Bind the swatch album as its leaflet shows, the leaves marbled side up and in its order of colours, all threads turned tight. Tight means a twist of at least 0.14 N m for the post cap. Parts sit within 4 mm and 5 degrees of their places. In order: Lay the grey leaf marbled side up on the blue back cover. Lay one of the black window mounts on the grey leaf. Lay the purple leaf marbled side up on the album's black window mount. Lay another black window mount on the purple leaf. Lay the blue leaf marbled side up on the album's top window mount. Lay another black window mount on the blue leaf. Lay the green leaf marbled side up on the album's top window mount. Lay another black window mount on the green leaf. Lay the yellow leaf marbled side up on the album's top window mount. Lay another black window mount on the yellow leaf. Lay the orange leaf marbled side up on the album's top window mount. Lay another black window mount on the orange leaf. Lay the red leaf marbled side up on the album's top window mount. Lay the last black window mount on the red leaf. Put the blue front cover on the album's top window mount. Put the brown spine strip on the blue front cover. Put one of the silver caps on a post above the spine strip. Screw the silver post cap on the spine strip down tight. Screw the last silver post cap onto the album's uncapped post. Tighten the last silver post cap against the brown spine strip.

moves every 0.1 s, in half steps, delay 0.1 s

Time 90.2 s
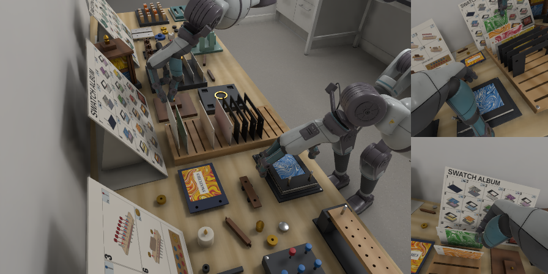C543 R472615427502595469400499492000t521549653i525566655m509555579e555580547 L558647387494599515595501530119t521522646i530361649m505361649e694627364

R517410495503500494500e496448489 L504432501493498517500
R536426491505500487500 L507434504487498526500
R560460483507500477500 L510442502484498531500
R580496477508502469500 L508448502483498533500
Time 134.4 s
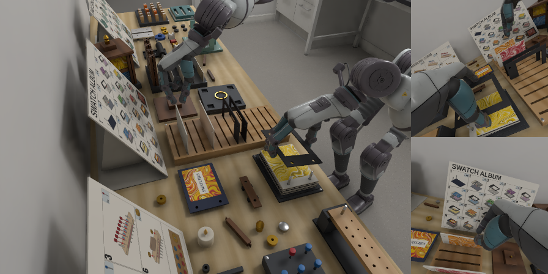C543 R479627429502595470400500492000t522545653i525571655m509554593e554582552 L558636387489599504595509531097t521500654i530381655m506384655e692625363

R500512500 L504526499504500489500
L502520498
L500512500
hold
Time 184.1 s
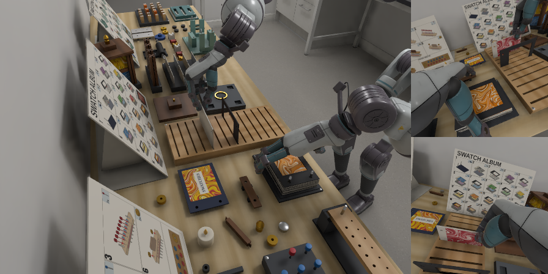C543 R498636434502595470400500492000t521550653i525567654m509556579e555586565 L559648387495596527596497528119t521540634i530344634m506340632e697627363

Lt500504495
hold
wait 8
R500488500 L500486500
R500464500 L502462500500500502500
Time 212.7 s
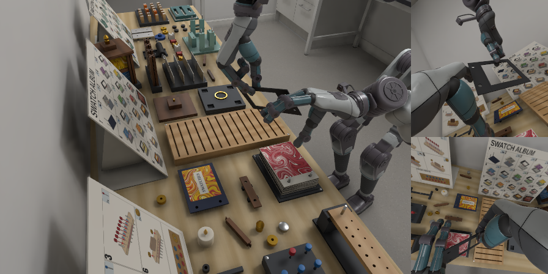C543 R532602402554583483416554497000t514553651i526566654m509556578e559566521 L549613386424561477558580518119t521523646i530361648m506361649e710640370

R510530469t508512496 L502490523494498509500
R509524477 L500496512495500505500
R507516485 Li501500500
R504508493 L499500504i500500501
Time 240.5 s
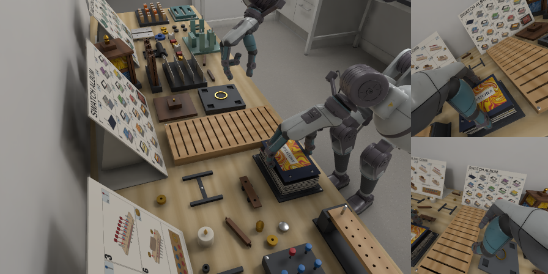C543 R528620456512591459404500472027t521525653i522591655m509554593e563585600 L558643387496600503596503528100t521503654i530384655m506383655e688637372

L503502496
L504502501t500478502
L503500505
L501500504
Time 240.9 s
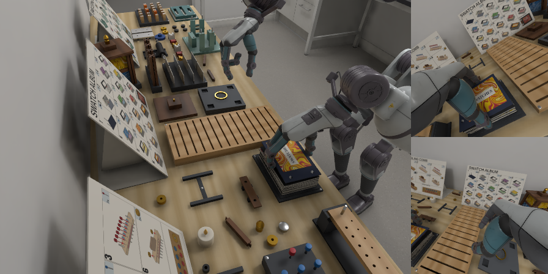C543 R528620456512591459404500472027t521525653i522591655m509554593e563585600 L559643387496600503596503528100t521503654i530384655m506383655e689637372

L498504502
L498508498
hold
hold
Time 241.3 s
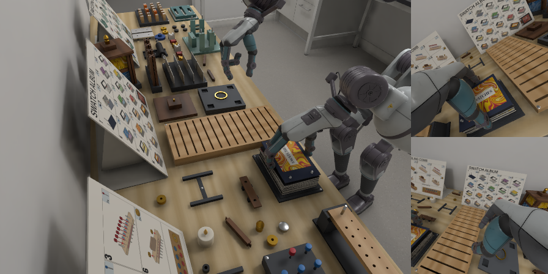C543 R528620456512591459404500472027t521525653i522591655m509554593e563585600 L559644387496600503596503528100t520503654i530384655m506383655e689638373

hold
hold
L498506500
L498510500498500500500
L500508500
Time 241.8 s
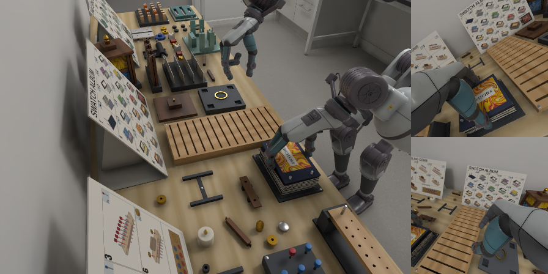C543 R528620456512591460404500472027t521525653i522591655m509554593e563585600 L559645387496600503596503528100t520503654i530384655m506383655e689638373

hold
hold
Lt500484502i500512501m500506500
Lt500495501i500504500m500502500
Lt500501500i500499500m500499500
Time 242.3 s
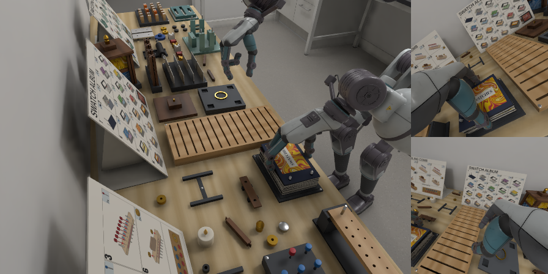C543 R528620456512591459404500472027t521525653i522591655m509554593e563585600 L559646387496600502596503528101t520504654i530383655m506383655e689638373

hold
Li500499500m500499500
Lt500500501i500499500m500499500
Lt500502499i500497500m500497500
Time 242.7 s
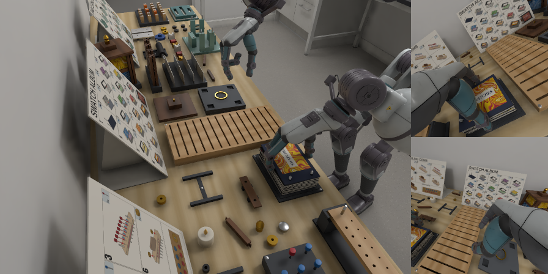C543 R528620456512591459404500472027t521525653i522591655m509554593e563585600 L559646387496600502596503528104t520506654i530381655m506381655e689638373

Lt500507498i500492499m500491500
Lt501508499
Lt501505500i500495500
Lt501501500
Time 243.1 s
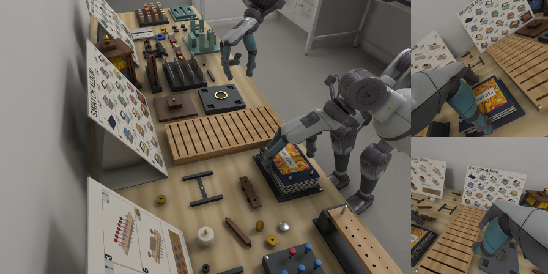C543 R528620456512591459404500472027t521525653i522591655m509554593e563585600 L559646387496600502596503528119t521513652i530373654m506372655e689638373

Lt500498501
Lt500499500
hold
hold
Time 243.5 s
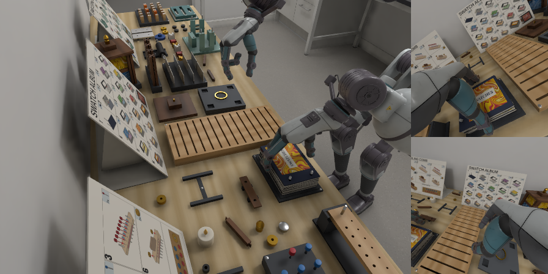C543 R528620456512591459404500472027t521525653i522591655m509554593e563585600 L559646387496600502596503528119t521513652i530372654m506372655e689638373

hold
L500498500
L496480499
L491462494
L478456486
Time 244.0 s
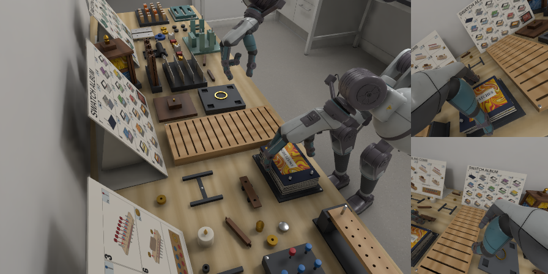C543 R528620456512591460404500472027t521525653i522591655m509554593e563585600 L558643386496600502596504528119t521512652i530373654m506372655e687636372

L469460480
L473472482
L484484489
L493494495
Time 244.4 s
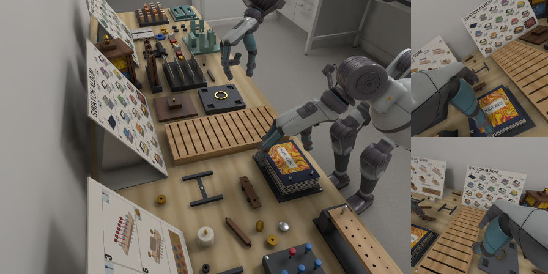C543 R528620456512591460404500472027t521525653i522591655m509554593e563585600 L553635383496600503596503528119t521512652i530373654m506372655e681633372

L498496498
hold
hold
hold
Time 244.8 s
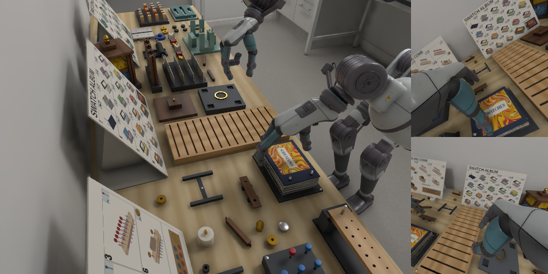C543 R528620456512591459404500472027t521525653i522591655m509554593e563585600 L552635382496600502596503528119t521512652i530373654m506372655e681632372

hold
Li498499500m500508500
Li496499499m500535493
Lt500501500i493499499m501563468
Li493498499m502558447
Lt500502500i496496498m503532455
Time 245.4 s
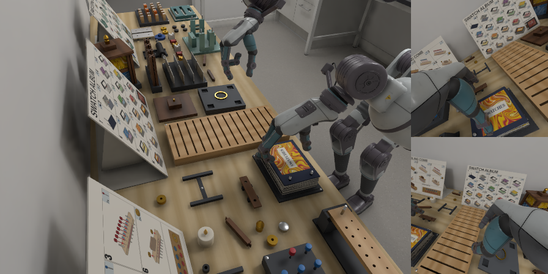C543 R528620456512591459404500472027t521525653i522591655m509554593e563585600 L552635382496600502596503528092t521512652i524374654m505427633e681632372

hold
Lm501503491
Lm501501493
Lm500500495
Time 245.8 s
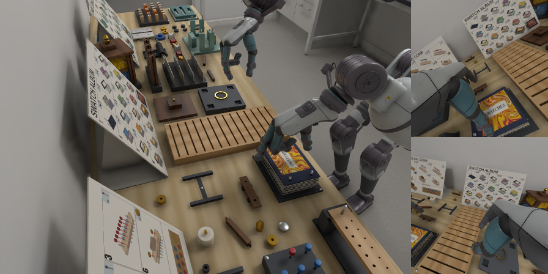C543 R528620456512591459404500472027t521525653i522591655m509554593e563585600 L552635382496600502596503528085t521514652i522371653m508446597e681632372

hold
L498500500t500497501i500508502
L491500494t500493502i500512502
L482500486t500491501i500513501
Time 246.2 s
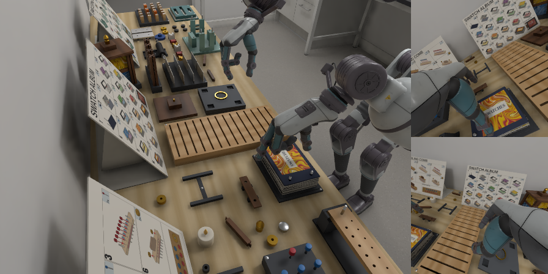C543 R528620456512591459404500472027t521525653i522591655m509554593e563585600 L552635382496600502596503528078t521511653i522378654m508446593e680632372

L479500484t500490500i499511500
L476502485498500498500t500490500i499510500
L473504482t500490500i500510500
L468502477t500489500i501510494
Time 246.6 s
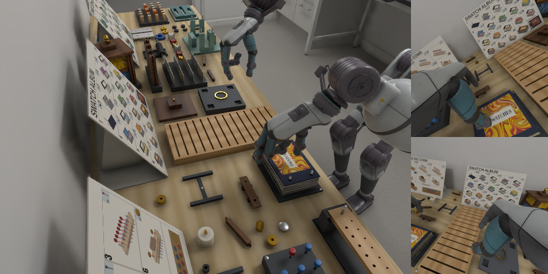C543 R528620456512591460404500472027t521525653i522591655m509554593e563585600 L546635378497600502596502528058t521497653i521393655m508446593e676630373

L464500475498500500500t500490499i502510488
L464502475t500490494i502509484
L464508475498500500500t502489486i502508487
L466514475496500499500t503490482i502509493
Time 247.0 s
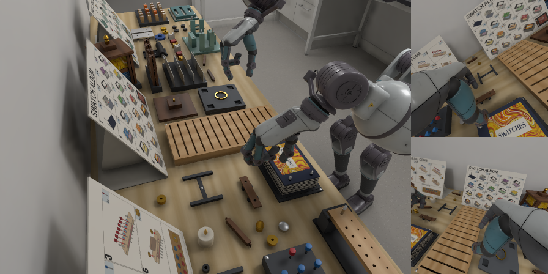C543 R528620456512591460404500472027t521525653i522591655m509554593e563585600 L539636372498600501596501528035t523482647i524407637m508446593e669627374

L468518477t502492487i501504498
L471522480498500500500t500496493i500503499
L477528483t499497498i500502500
L480528486498500500500t500498499
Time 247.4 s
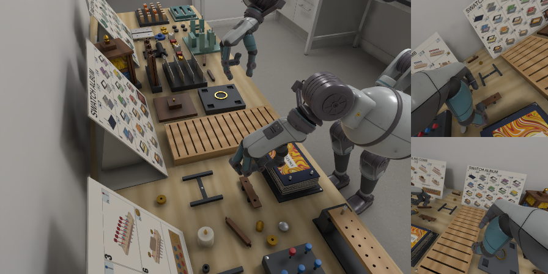C543 R528620456512591460404500472027t521525653i522591655m509554593e563585600 L532642367499600500596500528024t524474633i525413635m508446593e665626376

L487530491t500498500
L494532497t500496500e506506501
L498532500t500498499i500502499m500500499
L500530498t500499500i500501500m501500500
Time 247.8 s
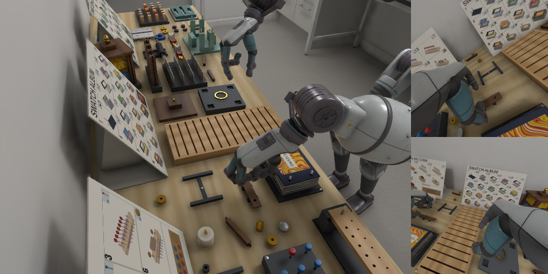C543 R528620456512591459404500472027t521525653i522591655m509554593e563585600 L530648367500600500596500528020t524471633i525414635m508446593e665627377

L500526500i500501500
L500518500t500499500i500499500
L500512500t500499500i500499500m499500500
L500510500
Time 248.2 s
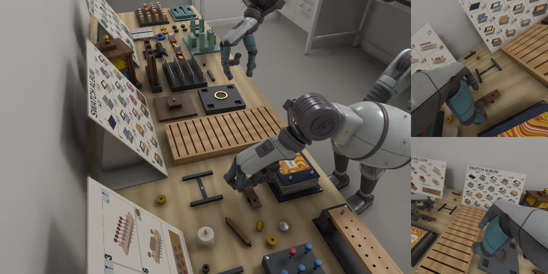C543 R528620456512591459404500472027t521525653i522591655m509554593e563585600 L530652367500600500596501528020t524470633i525414635m509446593e665629378

L500506500
hold
hold
hold
L504520501500496500500
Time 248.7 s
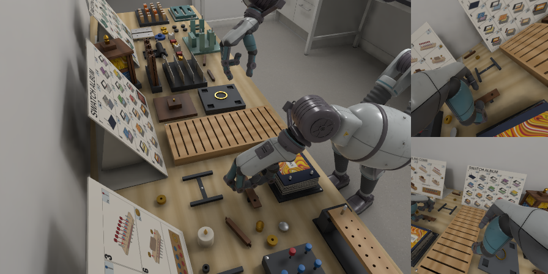C543 R528620456512591459404500472027t521525653i522591655m509554593e563585600 L530653367499600499596501528019t524470633i525414635m508446593e666629378

L506540501500494500500
L506540501
L502526500
L500512500
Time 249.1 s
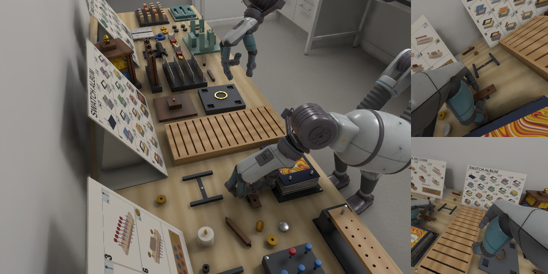C543 R528620456512591460404500472027t521525653i522591655m509554593e563585600 L531660367499600500595501530019t524470633i525414635m508446593e667633379

hold
hold
Lt500498500i500502500
Lt500495500i500505500
hold
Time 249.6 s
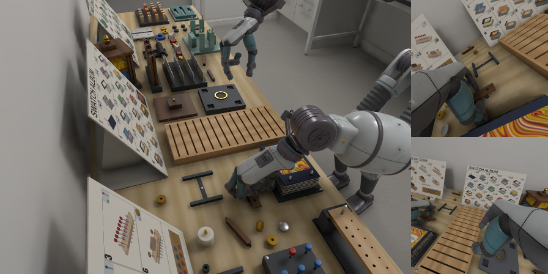C543 R528620456512591459404500472027t521525653i522591655m509554593e563585600 L531661367499600499595501530017t524468633i525416635m508446593e668633379

Li501505500
Li501505500
Lt500499500i501505500
Lt500498500i500505500
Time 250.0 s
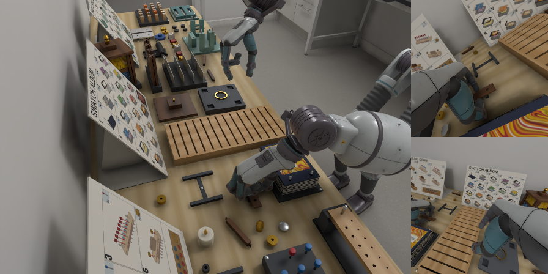C543 R528620456512591459404500472027t521525653i522591655m509554593e563585600 L531661367499600499595501530009t524464633i527423635m508446593e668633379

Lt500497500i500505500
Lt500501500i500501500
Lt500499499i500501499m500500499
Lt500498498i500502498m501501496
hold
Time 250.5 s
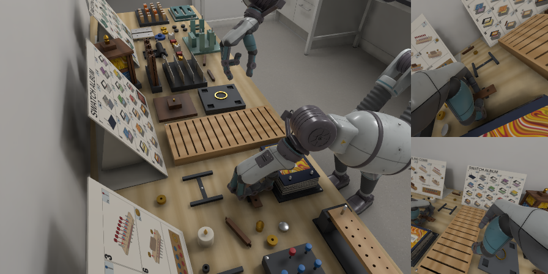C543 R528620456512591459404500472027t521525653i522591655m509554593e563585600 L531661367499600499595501530008t524464633i526425635m508446592e668633379

Lt500496499i500504499m500500496
Lm500500496
Lm500500496
L500498500i501503499m500500496
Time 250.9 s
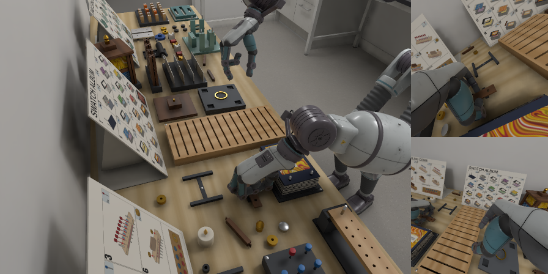C543 R528620456512591459404500472027t521525653i522591655m509554593e563585600 L531661367499600499595501530007t524463633i527425635m509446587e668633379

L500488500m500500496
L500474500500504500500
L500462500500514500500t501496499i500503499m500499498
L500456500500526500500i500503499
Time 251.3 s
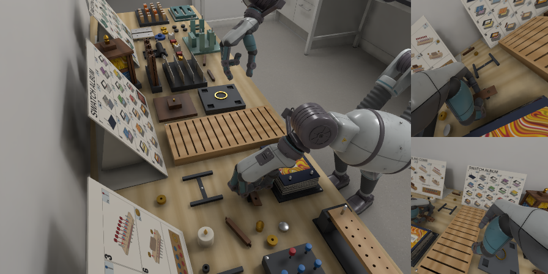C543 R528620456512591459404500472027t521525653i522591655m509554593e563585600 L531657367499600499596501528006t524462633i527426635m509446582e667631378

L500452500500534500500m500499499
L500450500500536500500
L500446500502538500500
L504450501502538498500
